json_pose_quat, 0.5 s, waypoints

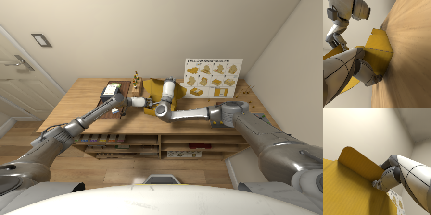R 689 -54 215, 89 -24 -38, 37 -10 92, 2, tips 17 40 135, 25 59 135, 7 58 136, -11 59 132. L 671 105 23, 62 -41 -67, 25 91 -32, 11, tips 16 -37 134, 24 -63 134, 7 -66 135, -11 -72 133. Base. Head 0 52. Camera 127 1 666, 62 0 -79, 0 -100 0
{"right": {"position": [0.689, -0.054, 0.215], "rotation": [0.442, 0.662, 0.503, 0.337], "gripper": 0.002, "thumb": [0.017, 0.040, 0.135], "index": [0.025, 0.059, 0.135], "middle": [0.007, 0.058, 0.136], "ring": [-0.011, 0.059, 0.132]}, "left": {"position": [0.671, 0.105, 0.023], "rotation": [0.355, 0.061, 0.912, -0.199], "gripper": 0.011, "thumb": [0.016, -0.037, 0.134], "index": [0.024, -0.063, 0.134], "middle": [0.007, -0.066, 0.135], "ring": [-0.011, -0.072, 0.133]}, "base": [0.000, 0.000, 0.000], "head": [0.000, 0.907]}

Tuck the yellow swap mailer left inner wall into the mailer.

{"right": {"position": [0.634, -0.044, 0.252], "rotation": [0.312, 0.725, 0.566, 0.237], "gripper": 0.028, "thumb": [0.015, 0.028, 0.134], "index": [0.025, 0.072, 0.135], "middle": [0.007, 0.072, 0.135], "ring": [-0.011, 0.071, 0.131]}, "left": {"position": [0.672, 0.104, 0.014], "rotation": [0.368, 0.063, 0.907, -0.196], "thumb": [0.017, -0.037, 0.134], "index": [0.023, -0.062, 0.134], "middle": [0.007, -0.066, 0.134]}}
